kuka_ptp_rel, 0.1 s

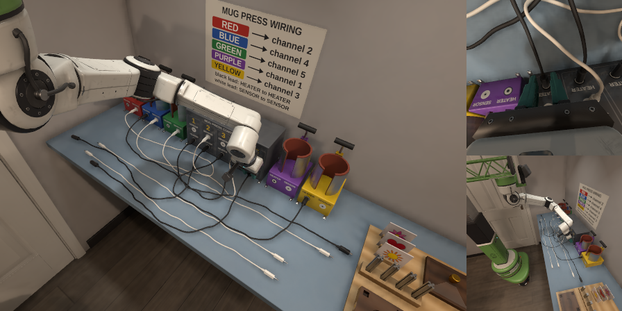R joints -25 68 107 90 -42 -68 -79, 826 -185 48, 42 0 -91, 0 100 0, 27. Torso joints 527. Base. Camera 229 -443 736, 63 36 -69, 55 -83 8

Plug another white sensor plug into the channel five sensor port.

PTP_REL {A1 -0.13, A2 0.23, A3 -0.17, A4 0.72, A5 -0.10, A6 -0.54, A7 -0.22}
